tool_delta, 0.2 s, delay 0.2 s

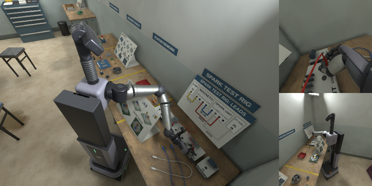R 390 890 322, 92 39 1, 1 0 -100, 3, tips 15 27 90, 15 47 91, 6 38 53, -8 37 46. Base. Camera 986, 2 73 68, 100 -3 0

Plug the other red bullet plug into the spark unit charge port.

R499497502500498500497t501507497i501494497m500500500r500500500 B500500500
